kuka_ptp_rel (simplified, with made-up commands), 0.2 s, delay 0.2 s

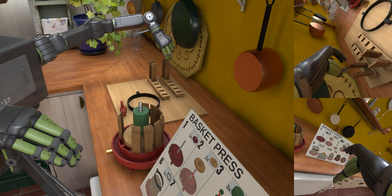R joints 119 76 -89 116 -93 61 -153, 478 -277 1223, 31 11 -94, 89 32 33, 96, tips 15 -12 123, 21 106 124, 4 106 125, -13 107 122, -28 104 102. L joints 114 81 -110 51 130 -71 -98, 470 646 1078, 37 22 -90, -59 81 -4, 22, tips 15 -28 125, 24 -65 126, 6 -65 126, -10 -40 66, -22 -39 59. Torso joints 451. Base. Camera 730 -478 1502, -28 81 -51, 95 32 -1

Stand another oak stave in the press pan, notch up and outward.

R: PTP_REL {A1 -0.01, A2 -0.05, A3 0.00, A4 -0.01, A5 -0.03, A6 0.00, A7 0.03}
L: PTP_REL {A1 -0.08, A2 -0.05, A3 0.02, A4 -0.10, A5 0.06, A6 -0.01, A7 -0.06}
L: GRIP(21.9)
